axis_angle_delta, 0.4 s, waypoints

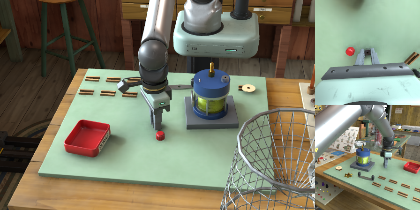R 664 -94 29, 0 0 -100, -88 -48 0, 18. Base. Camera 1685 81 855, -79 -13 -59, -14 99 -3

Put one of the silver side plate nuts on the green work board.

position: 0.0 0.0 0.0; rotation: 0.09 -0.02 1.00 0.1; gripper: 2.9
